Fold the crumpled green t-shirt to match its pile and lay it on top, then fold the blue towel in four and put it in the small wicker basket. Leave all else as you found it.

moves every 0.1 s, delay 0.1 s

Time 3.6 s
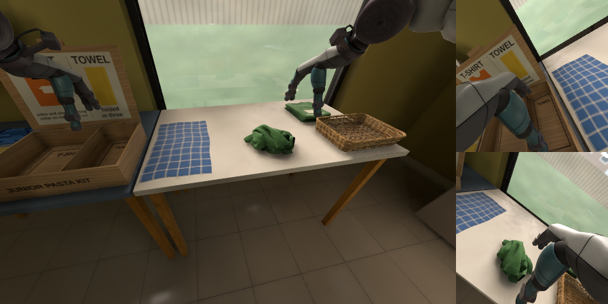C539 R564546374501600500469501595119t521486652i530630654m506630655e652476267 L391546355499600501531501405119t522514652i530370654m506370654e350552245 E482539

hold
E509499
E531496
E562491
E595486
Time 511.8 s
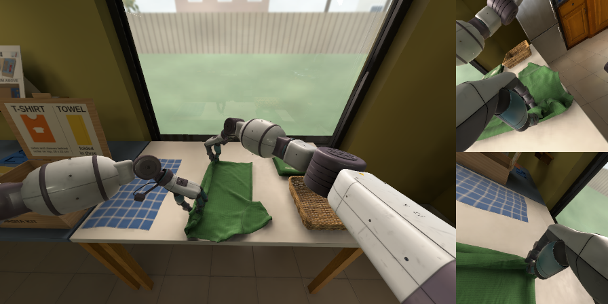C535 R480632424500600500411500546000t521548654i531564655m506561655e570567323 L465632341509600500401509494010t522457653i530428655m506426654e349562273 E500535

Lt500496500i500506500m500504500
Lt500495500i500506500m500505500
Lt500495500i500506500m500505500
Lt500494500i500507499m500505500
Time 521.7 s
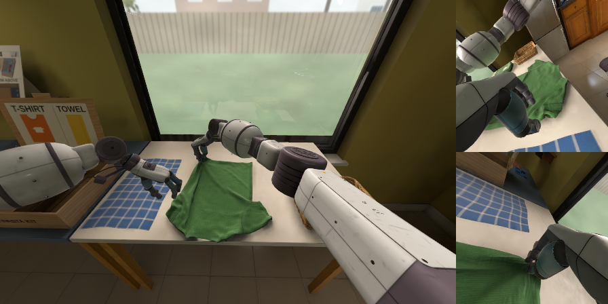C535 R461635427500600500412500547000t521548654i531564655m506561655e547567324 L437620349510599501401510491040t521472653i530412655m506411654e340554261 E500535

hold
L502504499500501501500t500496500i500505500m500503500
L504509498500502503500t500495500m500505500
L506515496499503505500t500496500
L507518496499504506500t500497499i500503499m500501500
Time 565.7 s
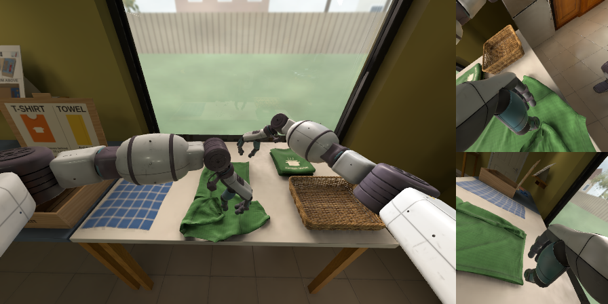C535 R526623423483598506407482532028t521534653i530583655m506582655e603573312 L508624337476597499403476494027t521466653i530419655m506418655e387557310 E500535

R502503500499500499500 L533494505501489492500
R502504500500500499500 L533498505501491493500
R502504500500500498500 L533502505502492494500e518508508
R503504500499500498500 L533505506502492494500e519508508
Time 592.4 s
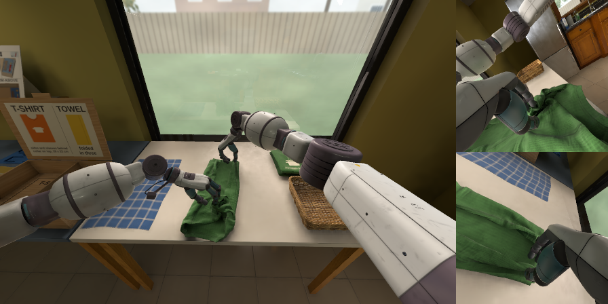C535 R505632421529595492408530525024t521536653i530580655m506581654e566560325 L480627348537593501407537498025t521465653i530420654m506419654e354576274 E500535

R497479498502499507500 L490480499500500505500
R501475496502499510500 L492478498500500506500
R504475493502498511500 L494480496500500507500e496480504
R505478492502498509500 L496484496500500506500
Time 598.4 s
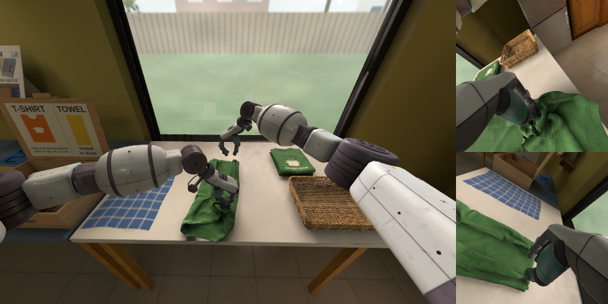C535 R504617418511599498403511522024t521536653i530580655m506581654e583560322 L497631346495600499401495487000t520448653i528437655m506441654e373566298 E500535

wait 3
L500499500
L497496500500501498500
L494493500501501496500
L490491499501502494500
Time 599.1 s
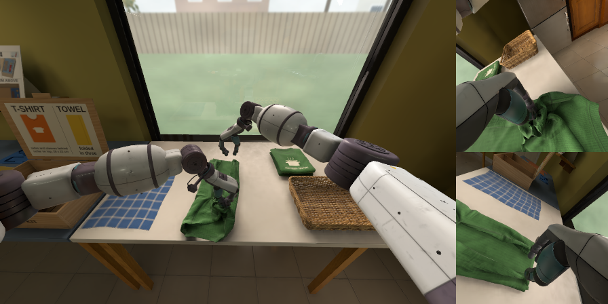C535 R504617418510599498403511522024t521536653i530580655m506581654e583560322 L496630346497600500401497488000t519448653i527437655m506441654e370566296 E500535

L487489498501503492500
L486492499500503490500
L486496499500503490500
L485499500501503490500
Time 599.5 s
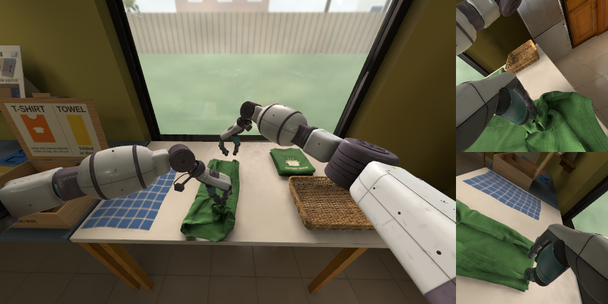C535 R504617418511599498403511522024t521536653i530580655m506581654e583560322 L492626346509600501401509492000t519448653i527437655m506441654e363568289 E500535

L484500500501502490500
L484502499500502490500
L485502499500503490500e488509482
L488503500500502492500e490507485
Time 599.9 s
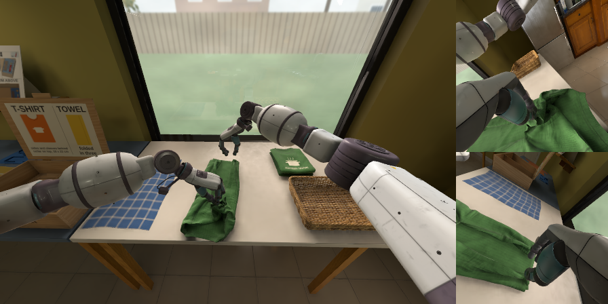C535 R504617418511599498403511522024t521536653i530580655m506581654e583560322 L486626345522598501403522496000t519448653i527437655m506441654e358571282 E500535

L491503500500501494500e494506489
L495502500
hold
hold
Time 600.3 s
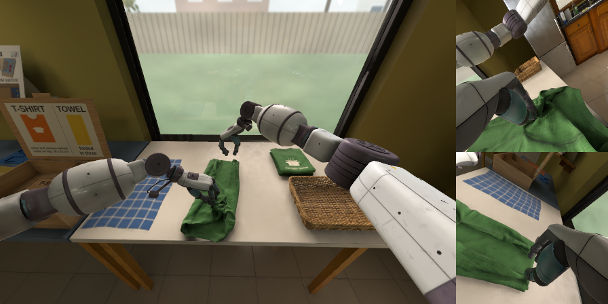C535 R504617418511599498403511522024t521536653i530580655m506581654e583560322 L483627345531595501405531498000t519448653i527437655m506441654e355574277 E500535

hold
Lt502501500i503498500m500494501
Li504498500m499494501
Lt501502500i503498500
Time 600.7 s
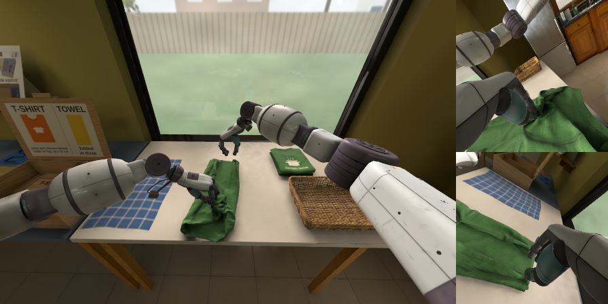C535 R504617418511599498403511522024t521536653i530580655m506581654e583560322 L483627345531595501405531498000t519448653i527436655m506440654e355574277 E500535

Lt501500499
Lt501496498i500502499m500501499
Lt503485494i499510496m501505497
L500499500t503481493i499512495m501506497
L501494500500500501500t502493497i500503498m500498499
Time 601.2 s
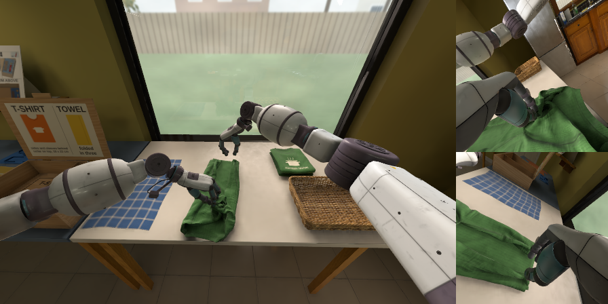C535 R504617418511599498403511522024t521536653i530580655m506581654e583560322 L483627345531595501405531498000t520447652i530435655m505437654e355574277 E500535

L501488500500500504500t501513501i501487501m499483503
L503485499500500507500t501524501i501479501m499478501
L507485499499500509500t501523502m500484500
L515489499499499512500t500518501i499485500m501488499
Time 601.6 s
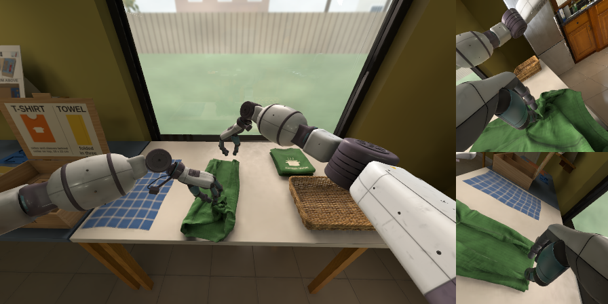C535 R504617418511599498403511522024t521536653i530580655m506581654e583560322 L483623345526597501403526498011t521456652i531425655m505423655e356570279 E500535

L521493499499498514500
L522495499500498512500t500504500e521483528
L518497500500498509500i500499500
L510499499500499505500
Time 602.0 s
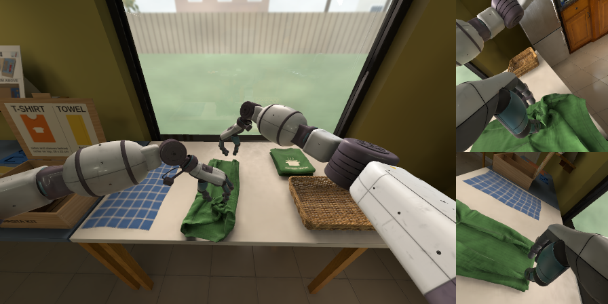C535 R504617418511599497403511522024t521536653i530580655m506581654e583560322 L491619345506600500400506495042t521473653i530410655m506411654e364562292 E500535

Li500501500
Lt501499500
hold
hold
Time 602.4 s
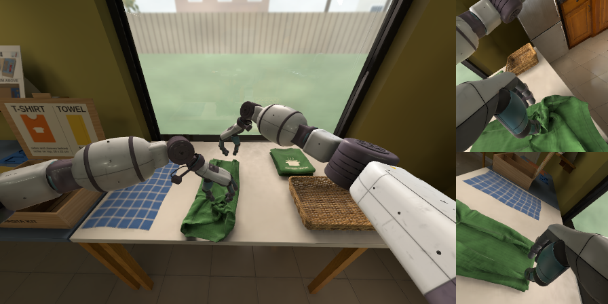C535 R504617418511599498403511522024t521536653i530580655m506581654e583560322 L492619344503600500400503494041t521473653i530411655m506411654e366562293 E500535

L499502499500501501500
L497505497500501503500
L495509495500501506500
L495512495500502507500
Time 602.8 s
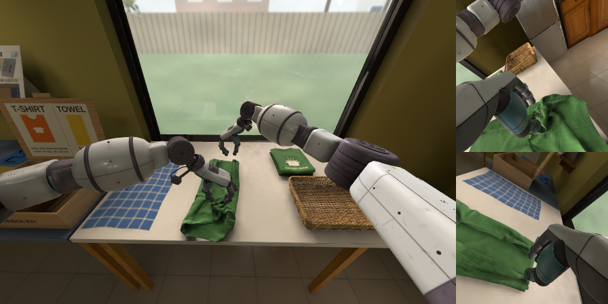C535 R504617418511599498403511522024t521536653i530580655m506581654e583560322 L491620344501600500400501495041t521472653i530411655m506411654e366562293 E500535

L497513496500502507500
L499514497500502506500
L500514498500501504500
L500514499500500503500
